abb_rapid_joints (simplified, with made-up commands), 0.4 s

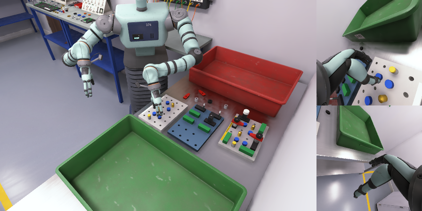R joints 37 55 -7 121 85 -117 77, 508 -293 192, 0 1 -100, 100 0 0, 81, tips 13 -10 103, 18 89 104, 3 90 105. L joints 73 25 -62 84 64 -108 120, 591 36 80, 0 0 -100, -95 -31 0, 50, tips 12 -8 105, 20 -71 106, 5 -71 106. Torso joints 202. Base. Camera 1327 0 783, -74 4 -67, 8 100 -3
T_ROB_R: MoveAbsJ [36.9,54.5,-6.8,121.0,84.8,-116.6,76.9], v10, fine, tool0;
T_ROB_R: g_MoveTo 80.6;
T_ROB_R: Set_thumb [12.7,-10.4,103.3];
T_ROB_R: Set_index [17.8,89.0,104.3];
T_ROB_R: Set_middle [3.4,89.6,105.3];
T_ROB_L: MoveAbsJ [73.1,25.5,-62.1,83.8,64.0,-108.5,120.2], v10, fine, tool0;
T_ROB_L: g_MoveTo 50.4;
T_ROB_L: Set_thumb [12.2,-8.3,104.8];
T_ROB_L: Set_index [20.2,-71.3,105.6];
T_ROB_L: Set_middle [5.4,-71.3,105.9];
Set_torso [202.3];
Set_base [0.0,0.0,0.0];

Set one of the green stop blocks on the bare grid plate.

T_ROB_R: MoveAbsJ [36.9,54.6,-6.7,121.0,84.8,-116.6,76.9], v10, fine, tool0;
T_ROB_R: Set_thumb [12.6,-10.3,103.3];
T_ROB_L: MoveAbsJ [70.2,35.5,-58.2,84.2,68.5,-114.2,128.8], v300, fine, tool0;
T_ROB_L: g_MoveTo 74.2;
T_ROB_L: Set_thumb [12.2,4.3,104.6];
T_ROB_L: Set_index [19.9,-82.8,105.5];
T_ROB_L: Set_middle [5.4,-82.7,104.9];
Set_base [-0.1,0.1,0.0];
